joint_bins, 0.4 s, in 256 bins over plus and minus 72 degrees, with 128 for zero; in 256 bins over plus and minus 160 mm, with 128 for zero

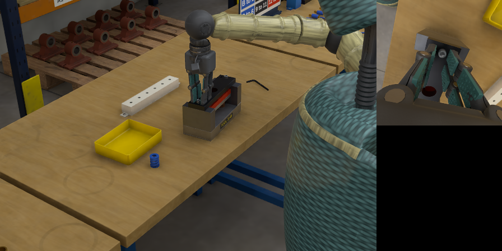R joints 89 39 103 110 94 102 -39, 682 -90 138, 0 0 -100, 94 34 0, 22. Torso joints 561. Base. Camera -605 1041 1051, 66 -55 -51, -65 -76 -3

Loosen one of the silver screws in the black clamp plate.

129 129 127 131 129 127 201 50 128 128 128 128
